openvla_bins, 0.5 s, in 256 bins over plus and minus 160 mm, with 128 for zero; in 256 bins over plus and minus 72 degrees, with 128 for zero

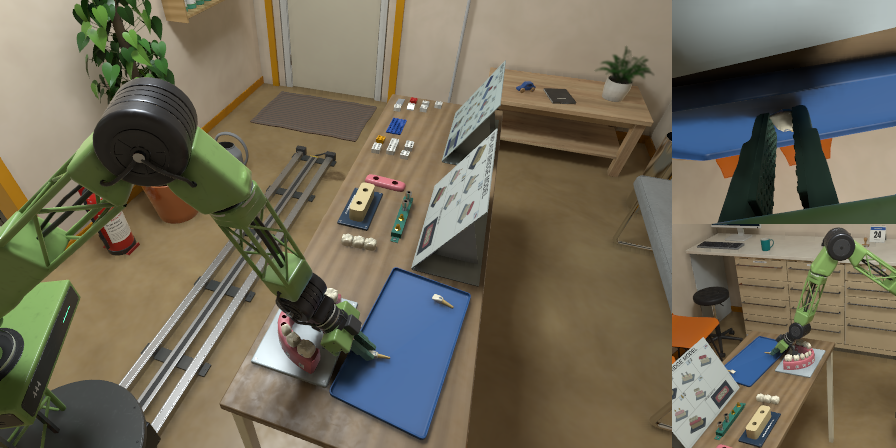R 88 313 992, 68 65 34, 27 -65 71, 15. Base. Camera 913, 0 -74 -68

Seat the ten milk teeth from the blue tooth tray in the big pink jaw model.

115 106 114 111 114 117 0 128 128 128
